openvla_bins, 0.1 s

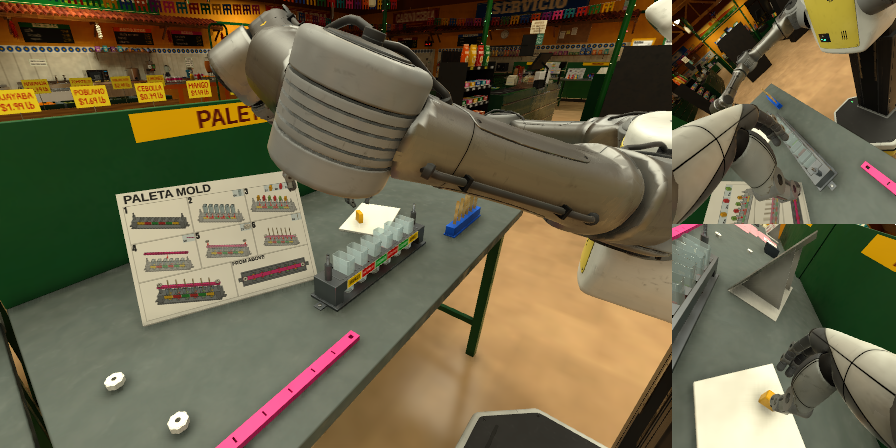R 82 -77 1136, 2 90 43, -94 16 -30, 36, tips 14 24 134, 26 77 135, 6 77 136, -11 44 71. L -47 -85 642, 1 90 44, -82 26 -51, 64, tips 12 -10 134, 26 -91 135, 7 -91 135, -11 -44 71. Base. Camera 1328, -1 -90 -44

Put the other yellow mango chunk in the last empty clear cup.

128 131 134 128 130 129 89 128 128 128 128 128 128 128 128 128 128 128 128 128 128 128 128 128 128 160 128 128 128 128 128 128 128 128 128 128 128 128 128 128 128
